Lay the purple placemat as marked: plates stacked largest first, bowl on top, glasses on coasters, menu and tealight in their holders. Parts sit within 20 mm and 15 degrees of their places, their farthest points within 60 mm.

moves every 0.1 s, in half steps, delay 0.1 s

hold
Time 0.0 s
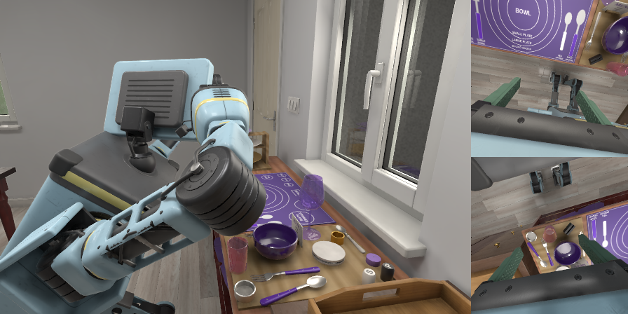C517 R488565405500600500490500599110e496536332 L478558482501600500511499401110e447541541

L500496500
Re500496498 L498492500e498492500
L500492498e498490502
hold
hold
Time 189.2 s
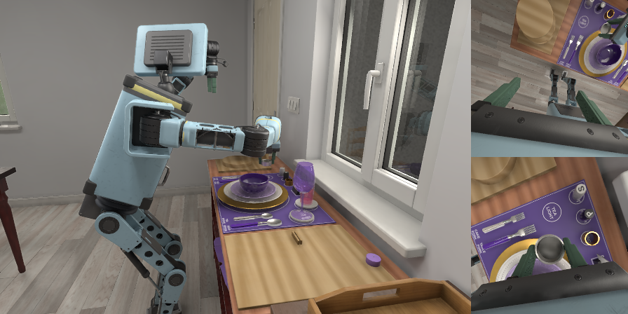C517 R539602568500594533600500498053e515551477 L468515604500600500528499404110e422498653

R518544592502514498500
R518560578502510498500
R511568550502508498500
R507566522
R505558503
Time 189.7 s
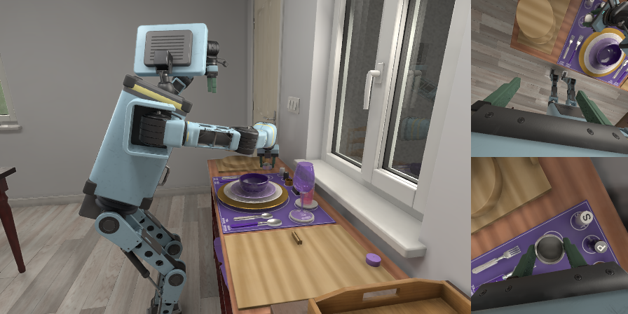C517 R542617586503594534599500489053e508558498 L468515604500600499528499404110e422498653

R502546498
R500538498
R498532500
R500518500
hold
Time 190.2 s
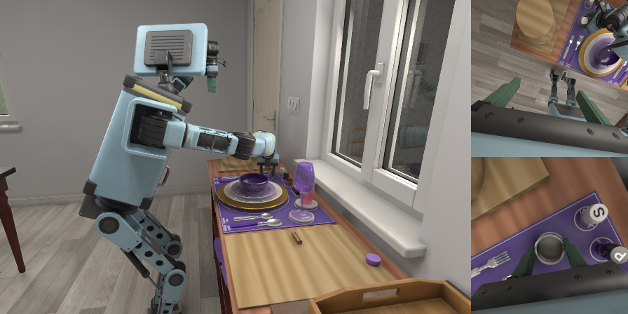C517 R543626586504594535599500489053e505563499 L468515604500600499528499404110e422498653

hold
hold
R500500498500500500515
hold
hold
hold
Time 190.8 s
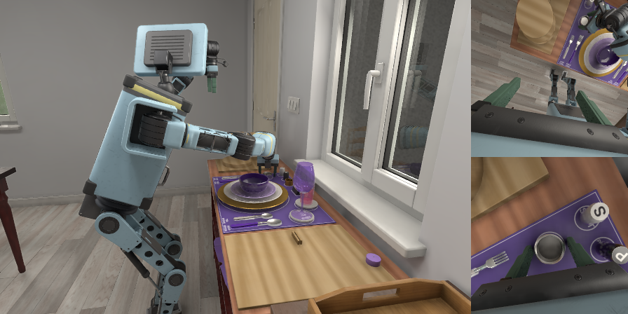C517 R543626586504594535599500489068e505563499 L468515604500600499528499404110e422498653

R500490500
R500472500
R502454498
R505444497500502500500
R516442481500506502500
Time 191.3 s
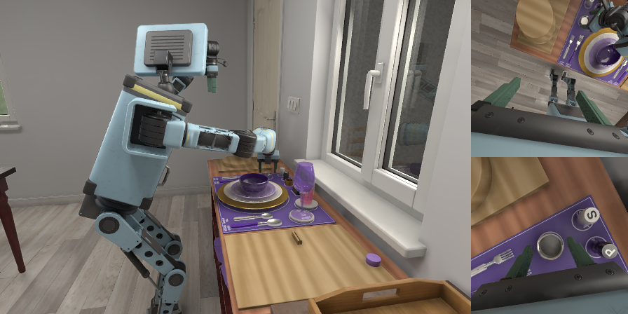C517 R543618586504594535599500488068e508558497 L468515604500600499528499404110e422498653

R535446454498514502500
R552454434495520503500
R562462426495522503500
R565468420495524503497
R563472418496524501500
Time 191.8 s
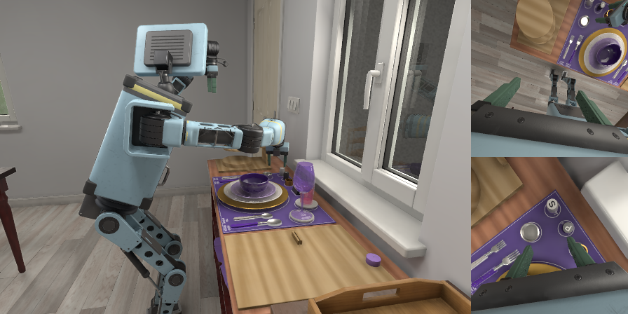C517 R557606569508595530596502471065e513552485 L468515604500600499528499404110e422498653

R564474414496526501500
R560474413496526501500
R559476411496526501500
R557478408496526501500
R555480408498528500497
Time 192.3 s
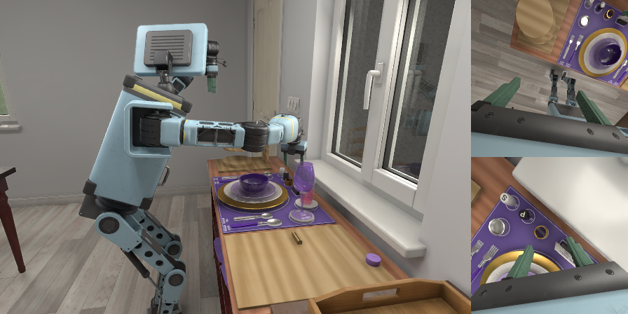C517 R574599545513596524586501448065e516547472 L468515604500600499528499404110e422498653

R552480405498528500500
R548482404496528499500
R544484403496528499500
R541486400498526500500
R539488398498528500500
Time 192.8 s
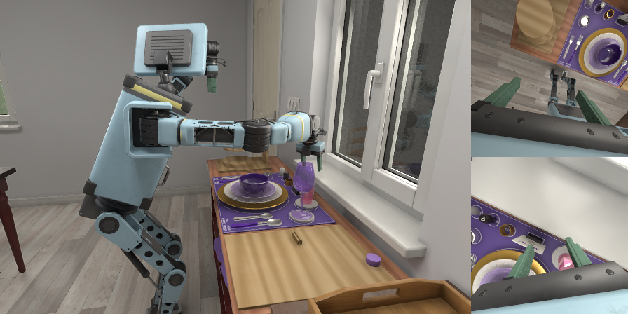C517 R587594518520596518569500428062e517544459 L468515604500600499528499404110e422498653

R537490398498528498500
R533492397498528498497
R529494396498528498500
R525496395499528496500
R522498394501528496500
